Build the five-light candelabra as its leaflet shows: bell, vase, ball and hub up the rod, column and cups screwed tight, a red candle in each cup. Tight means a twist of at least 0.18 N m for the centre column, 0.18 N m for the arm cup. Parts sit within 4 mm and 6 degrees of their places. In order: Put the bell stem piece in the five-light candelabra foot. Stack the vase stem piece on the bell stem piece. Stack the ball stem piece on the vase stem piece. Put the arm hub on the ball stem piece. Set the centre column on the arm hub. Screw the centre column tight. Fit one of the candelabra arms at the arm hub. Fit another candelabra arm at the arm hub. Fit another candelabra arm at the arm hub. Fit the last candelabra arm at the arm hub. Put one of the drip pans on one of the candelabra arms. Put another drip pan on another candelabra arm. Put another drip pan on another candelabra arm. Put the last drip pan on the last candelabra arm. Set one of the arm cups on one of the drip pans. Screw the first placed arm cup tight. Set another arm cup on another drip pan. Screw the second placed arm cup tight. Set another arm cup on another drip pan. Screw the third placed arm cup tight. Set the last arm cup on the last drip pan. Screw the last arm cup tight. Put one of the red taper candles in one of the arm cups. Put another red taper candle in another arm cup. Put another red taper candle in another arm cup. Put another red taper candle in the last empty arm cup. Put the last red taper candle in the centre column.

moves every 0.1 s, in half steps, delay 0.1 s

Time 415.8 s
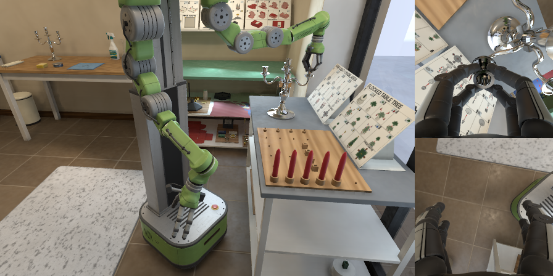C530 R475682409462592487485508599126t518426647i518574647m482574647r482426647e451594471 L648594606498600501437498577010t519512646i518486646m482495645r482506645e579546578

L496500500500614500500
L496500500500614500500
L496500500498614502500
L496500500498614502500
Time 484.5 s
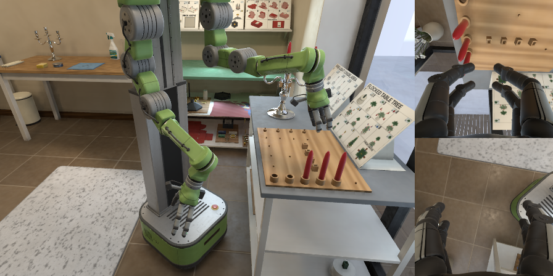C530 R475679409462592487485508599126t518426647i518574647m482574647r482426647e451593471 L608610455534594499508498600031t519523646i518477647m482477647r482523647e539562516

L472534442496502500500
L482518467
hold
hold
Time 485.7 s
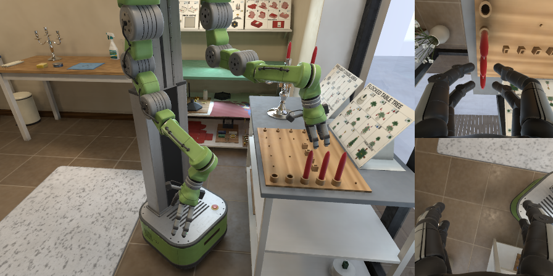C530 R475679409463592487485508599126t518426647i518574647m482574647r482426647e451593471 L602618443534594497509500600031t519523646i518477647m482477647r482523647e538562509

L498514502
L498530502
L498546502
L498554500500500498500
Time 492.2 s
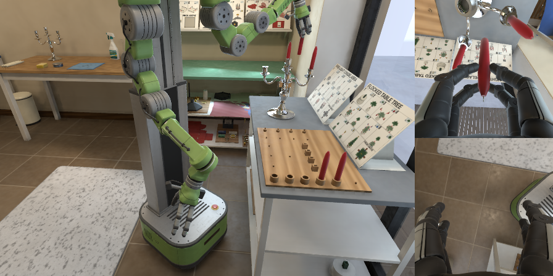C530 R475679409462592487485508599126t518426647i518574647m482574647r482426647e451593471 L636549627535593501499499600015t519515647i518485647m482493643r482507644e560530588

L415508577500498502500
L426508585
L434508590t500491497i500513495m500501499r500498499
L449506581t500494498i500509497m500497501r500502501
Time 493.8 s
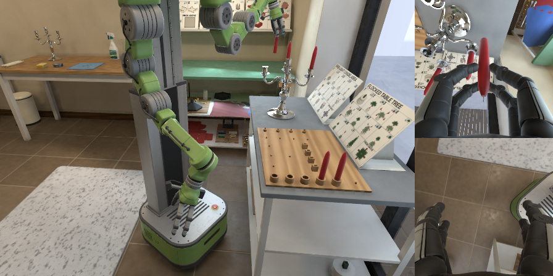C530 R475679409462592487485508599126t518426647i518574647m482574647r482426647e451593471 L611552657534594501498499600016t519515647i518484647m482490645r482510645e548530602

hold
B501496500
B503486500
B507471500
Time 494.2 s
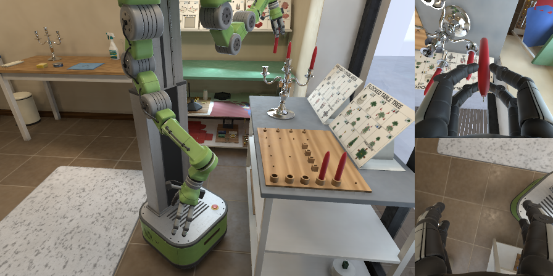C530 R475678409462592487485508599126t518426647i518574647m482574647r482426647e451593471 L610553657534594501498499600016t519515647i518484647m482490645r482510645e548530601

B510457500
L491488483 B512447500
B513443500
B513444500
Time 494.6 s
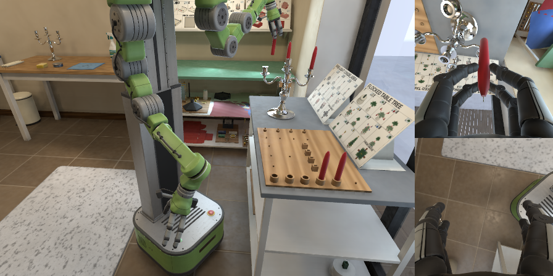C530 R467678395462592487485508599126t518426647i518574647m482574647r482426647e443593456 L603553642534594501498499600016t519515647i518484647m482490645r482510645e540530586

B511452500
B508464500
B504479500
hold
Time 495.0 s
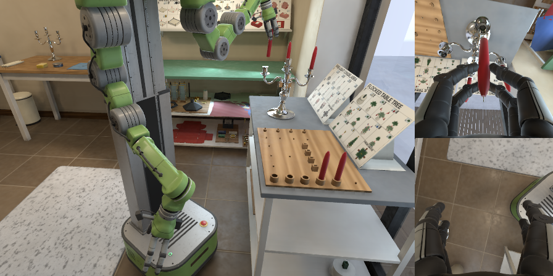C530 R457679375463592488485507599126t518426647i518574647m482574647r482426647e434593438 L592551621535594502498499600016t519515647i518484647m482490645r482510645e531530569

hold
L501504508498500500500
hold
hold
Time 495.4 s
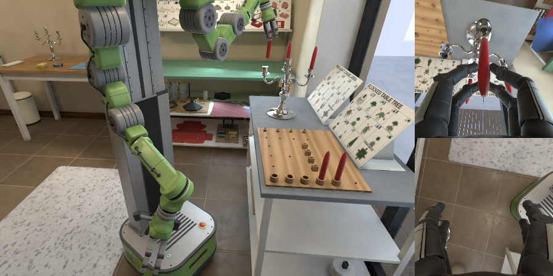C530 R457678375462592487485508599126t518426647i518574647m482574647r482426647e433593436 L592553623534594501498500600016t519515647i518484647m482490645r482510645e530530567

hold
hold
hold
hold
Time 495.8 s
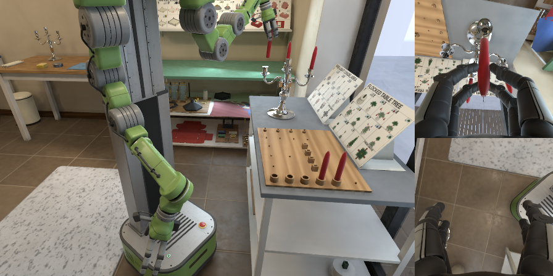C530 R456679374463592487485508599126t518426647i518574647m482574647r482426647e433593436 L592552621535594501498500600016t519515647i518484647m482490645r482510645e530530567

hold
L496512500
L494524498
L494532500
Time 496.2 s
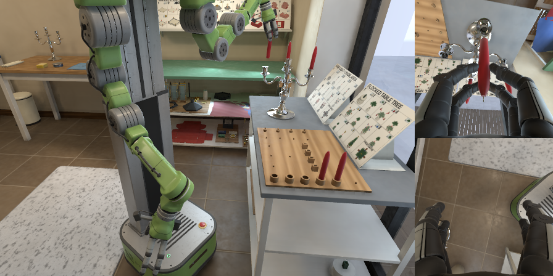C530 R457678375462592487485508599126t518426647i518574647m482574647r482426647e433593436 L592554622535594501498500600016t519515647i518484647m482490645r482510645e529532567

L496530502
L498520502
hold
hold
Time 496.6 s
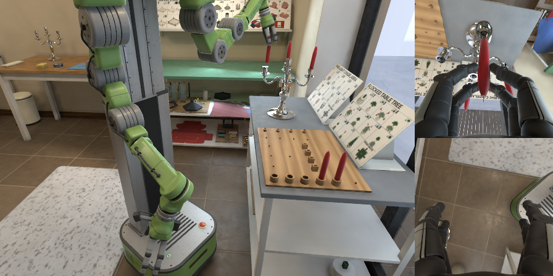C530 R456679374462592487485508599126t518426647i518574647m482574647r482426647e433593436 L592560622535594501498500600016t519515647i518484647m482490645r482510645e529536567

L496498498
L494500498
L484508497498500496500
L476516498499500490500
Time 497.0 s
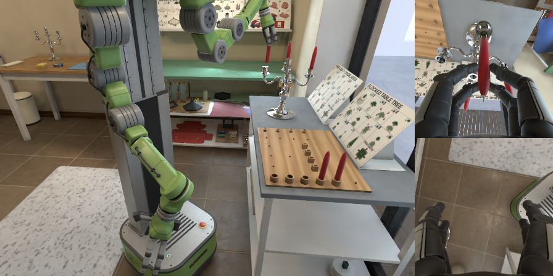C530 R456679374462592487485508599126t518426647i518574647m482574647r482426647e433593436 L592560622535594501498500600016t519515647i518484647m482490645r482510645e529536567

L478518499499500490500
L486516499
L494510500
hold
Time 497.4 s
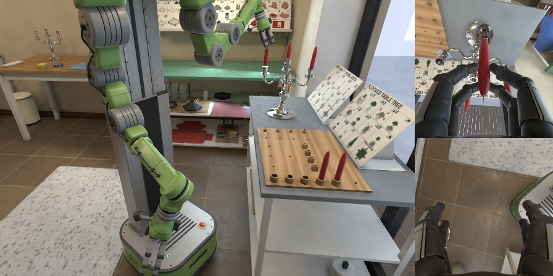C530 R456678374463592487485508599126t518426647i518574647m482574647r482426647e433593436 L588563622540592500498501600016t519515647i518484647m482490645r482510645e525541565

hold
L498498498
hold
L498498498
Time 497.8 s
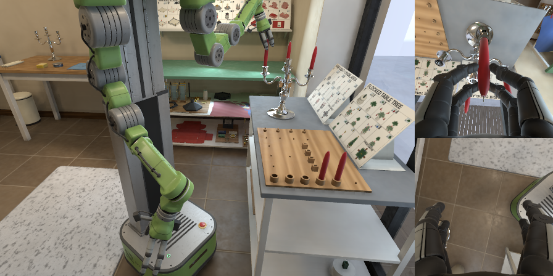C530 R457679374462592487485508599126t518426647i518574647m482574647r482426647e433593436 L589564622540592500498501600016t519515647i518484647m482490645r482510645e525541565

L500500500
L500508500
L500516500
L498512498
hold
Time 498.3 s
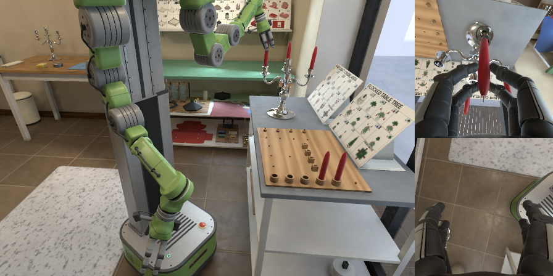C530 R457679374462592487485508599126t518426647i518574647m482574647r482426647e433593436 L589566622539592500498501600016t519515647i518484647m482490645r482510645e525543565

hold
hold
hold
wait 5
L498510500
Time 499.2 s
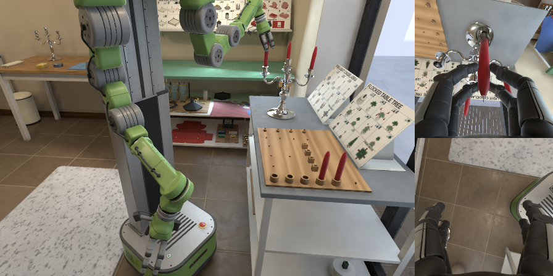C530 R457679374462592487485508599126t518426647i518574647m482574647r482426647e433593436 L589567622539592500498501600016t519515647i518484647m482490645r482510645e525543565

L498520500
L498524498
L498518498i500505499
L498510498t500498500i500502500
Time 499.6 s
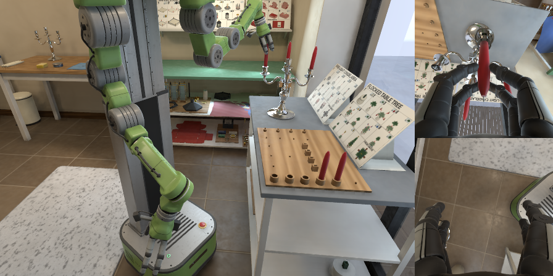C530 R457679374462592487485508599126t518426647i518574647m482574647r482426647e433593436 L589571622539592500498501600016t519515647i518484647m482490645r482510645e525546565

Lt500501500i500499500
Lt500502500m500498500r500502500
Lt500502499i500498499m500497500r500503500
Lt500503500i500498500m500496500r500504500
Lt500505500i500494500m500492501r500507501
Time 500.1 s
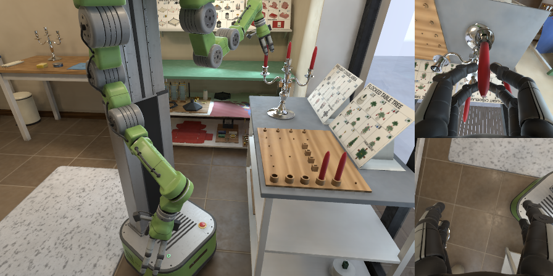C530 R456679374462592487485508599126t518426647i518574647m482574647r482426647e433593436 L589572622539592500498501600019t519517647i518482647m482489645r482512645e525547564

L498498500t500506500m500490501r500509501
Lm500491502
Lt500502500r500506501
Lm500497501
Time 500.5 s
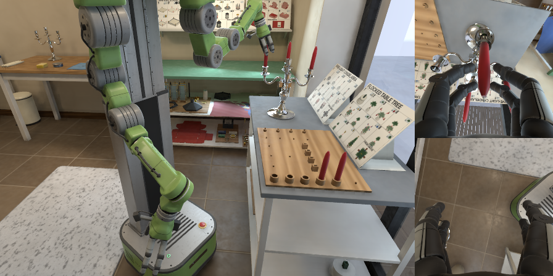C530 R457679374462592487485508599126t518426647i518574647m482574647r482426647e433593436 L589572622539592500498501600030t519523647i518477647m482480646r482520646e525547564

Lr500502501
Lm500499500
Lm500499500
hold
L496494498
L488476499
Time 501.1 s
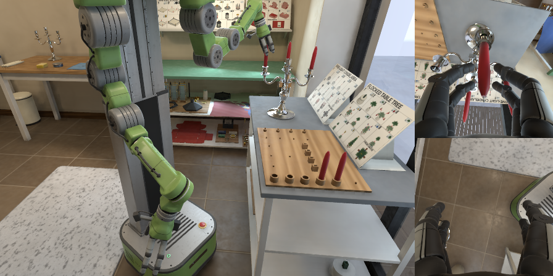C530 R457679374462592487485508599126t518426647i518574647m482574647r482426647e433593436 L589572622539592500498501600031t519524647i518476647m482477647r482523647e525547564

L478454499
L472438498
L476432496
L495428490
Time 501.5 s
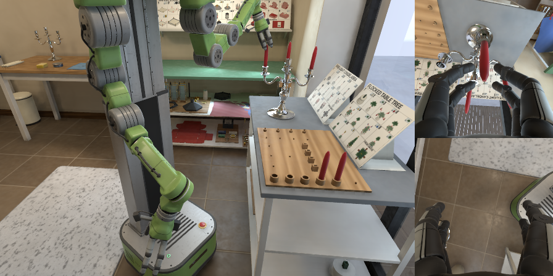C530 R457679374462592487485508599126t518426647i518574647m482574647r482426647e433593436 L585562622540592500498501600031t519524647i518476647m482477647r482523647e523542565

L517428479
L545438463
L566452446
L573472431500502502500
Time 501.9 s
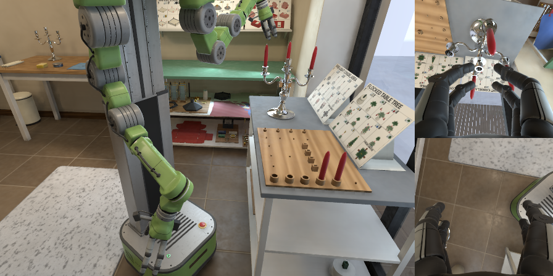C530 R456678374462592487485508599126t518426647i518574647m482574647r482426647e433593436 L591549617539592500498501600031t519524647i518476647m482477647r482523647e526531564

L571490420
L564506412500502500500
L556518407
Re500498500 L546526405500502500500e519536451
